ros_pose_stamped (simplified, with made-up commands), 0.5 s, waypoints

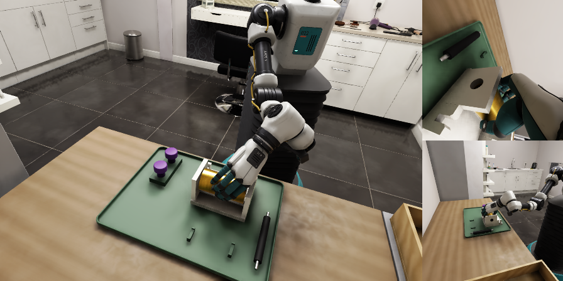R 652 -342 61, -20 -53 -83, 93 -36 0, 54, tips 15 11 124, 21 79 125, 4 80 125, -13 77 122, -28 75 109. Base. Camera 1081 -430 538, -79 7 -61, 3 100 7
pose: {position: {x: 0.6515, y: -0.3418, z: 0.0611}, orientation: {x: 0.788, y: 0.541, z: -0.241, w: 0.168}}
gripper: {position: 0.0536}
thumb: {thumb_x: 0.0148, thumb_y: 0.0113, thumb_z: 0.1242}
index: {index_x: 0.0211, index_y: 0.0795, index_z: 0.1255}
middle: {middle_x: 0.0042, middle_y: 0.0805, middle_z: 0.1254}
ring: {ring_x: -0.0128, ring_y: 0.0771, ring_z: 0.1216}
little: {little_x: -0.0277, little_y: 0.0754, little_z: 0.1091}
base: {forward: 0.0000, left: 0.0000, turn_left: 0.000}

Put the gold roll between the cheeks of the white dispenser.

pose: {position: {x: 0.6515, y: -0.3416, z: 0.0610}, orientation: {x: 0.788, y: 0.541, z: -0.241, w: 0.167}}
gripper: {position: 0.0786}
thumb: {thumb_x: 0.0154, thumb_y: -0.0015, thumb_z: 0.1242}
index: {index_x: 0.0210, index_y: 0.0925, index_z: 0.1255}
middle: {middle_x: 0.0042, middle_y: 0.0915, middle_z: 0.1254}
ring: {ring_x: -0.0128, ring_y: 0.0914, ring_z: 0.1216}
little: {little_x: -0.0278, little_y: 0.0938, little_z: 0.1082}
base: {forward: -0.0001, left: 0.0000, turn_left: 0.000}
